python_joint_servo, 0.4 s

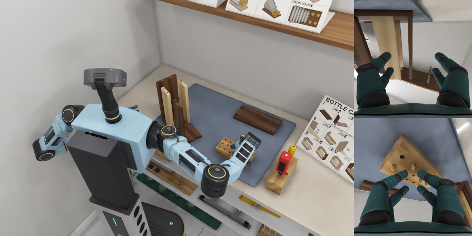R joints 82 127 -99 118 -70 53 41, 311 -490 88, 43 25 -87, -50 87 0, 18, tips 18 -17 131, 19 17 131, -19 17 131, -19 -17 131. L joints -41 41 -18 139 -121 -6 47, 363 89 118, 81 -59 0, 59 81 0, 86, tips 19 51 131, 19 -51 131, -19 -51 131, -19 51 131. Torso joints 717. Base. Camera -655 -645 1291, 63 32 -71, 37 -92 -8
right.servo_j([1.437, 2.208, -1.721, 2.058, -1.219, 0.924, 0.721])
right.gripper.move(0.018)
right.move_thumb(0.018, -0.017, 0.131)
right.move_index(0.019, 0.017, 0.131)
right.move_middle(-0.019, 0.017, 0.131)
right.move_ring(-0.019, -0.017, 0.131)
left.servo_j([-0.717, 0.714, -0.308, 2.430, -2.110, -0.105, 0.818])
left.gripper.move(0.086)
left.move_thumb(0.019, 0.051, 0.131)
left.move_index(0.019, -0.051, 0.131)
left.move_middle(-0.019, -0.051, 0.131)
left.move_ring(-0.019, 0.051, 0.131)
torso.move(0.717)
base.move(0.000, 0.000, 0.000)

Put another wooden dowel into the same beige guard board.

right.servo_j([1.436, 2.208, -1.748, 2.062, -1.227, 0.887, 0.710])
left.move_thumb(0.019, 0.052, 0.132)
left.move_index(0.019, -0.052, 0.131)
left.move_middle(-0.019, -0.052, 0.131)
